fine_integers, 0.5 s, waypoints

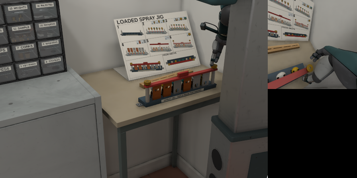R 366 -80 124, 3 22 -98, 80 -58 -11, 60, tips 15 10 125, 24 85 126, 7 85 125. Base. Camera -722 516 551, 89 -20 -42, -23 -97 -2
36596,-7965,12430,-26368,-13274,-1831,5984,1481,996,12463,2416,8503,12561,664,8458,12528,0,0,0

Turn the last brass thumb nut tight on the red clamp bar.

40261,718,13438,-21434,-17810,3292,7290,1488,289,12431,2409,9101,12524,657,9078,12498,-12,0,-4
